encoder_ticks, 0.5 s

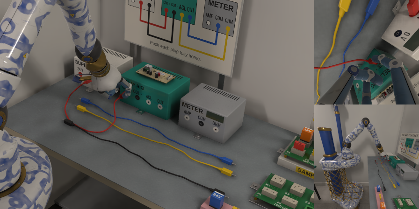R joints -1 38 9 114 65 -10 -61, 610 62 55, 54 0 -84, 84 0 54, 32, tips 0 27 108, 20 11 147, -20 11 147. Torso joints 529. Base. Camera -469 -754 863, 72 45 -53, 55 -83 6
2036,2479,2149,3346,2788,1937,1359,32,0,27,108,20,11,147,-20,11,147,529,0,0,2048

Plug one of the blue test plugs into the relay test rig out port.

1877,2426,1900,3315,2676,2270,1248,32,0,27,107,19,11,146,-20,11,147,529,0,0,2048
